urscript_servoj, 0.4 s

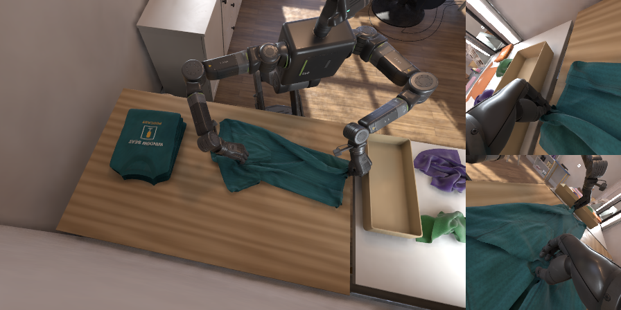R joints 81 91 -85 95 130 -72 -87, 365 -436 30, 1 6 -100, 17 98 6, 21, tips 15 33 124, 21 69 125, 4 69 125, -13 64 122, -28 66 109. L joints 103 16 -105 91 59 -82 101, 572 37 52, 0 0 -100, -94 -35 0, 0, tips 12 -48 123, 22 -47 125, 1 -51 127, -13 -47 122, -28 -49 110. Torso joints 209. Base. Camera 805 -544 1070, -39 8 -92, 22 97 -1
servoj([1.4072, 1.5853, -1.4803, 1.6544, 2.2769, -1.2614, -1.5144]) # right
rq_move(200) # right
set_thumb([0.015, 0.033, 0.124]) # right
set_index([0.021, 0.069, 0.125]) # right
set_middle([0.004, 0.069, 0.125]) # right
set_ring([-0.013, 0.064, 0.122]) # right
set_little([-0.028, 0.066, 0.109]) # right
servoj([1.8064, 0.2784, -1.8244, 1.5896, 1.0222, -1.4327, 1.7622]) # left
rq_move(255) # left
set_thumb([0.012, -0.048, 0.123]) # left
set_index([0.022, -0.047, 0.125]) # left
set_middle([0.001, -0.051, 0.127]) # left
set_ring([-0.013, -0.047, 0.122]) # left
set_little([-0.028, -0.049, 0.110]) # left
set_torso([0.209])
set_base([0.000, 0.000, 0.0000])

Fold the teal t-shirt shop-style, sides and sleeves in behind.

servoj([1.4308, 1.5966, -1.4422, 1.6652, 2.2717, -1.3084, -1.4722]) # right
rq_move(162) # right
set_thumb([0.015, 0.022, 0.124]) # right
set_index([0.021, 0.072, 0.125]) # right
set_middle([0.004, 0.073, 0.125]) # right
set_ring([-0.013, 0.073, 0.122]) # right
set_little([-0.027, 0.075, 0.109]) # right
set_thumb([0.020, -0.079, 0.105]) # left
set_index([0.018, -0.028, 0.115]) # left
set_middle([0.004, -0.039, 0.120]) # left
set_little([-0.028, -0.049, 0.109]) # left
set_base([0.000, 0.000, 0.0007])
